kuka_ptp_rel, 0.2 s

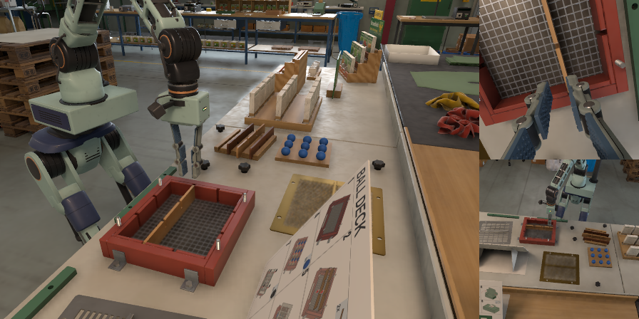R joints 5 38 -10 89 7 53 60, 566 -117 115, 0 -1 -100, -98 -21 0, 22. Torso joints 338. Base. Camera 1030 -649 500, -46 76 -46, 85 52 0

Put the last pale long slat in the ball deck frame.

PTP_REL {A1 -5.98, A2 -2.35, A3 -0.08, A4 3.84, A5 -0.13, A6 -1.80, A7 6.48}
GRIP(25.0)
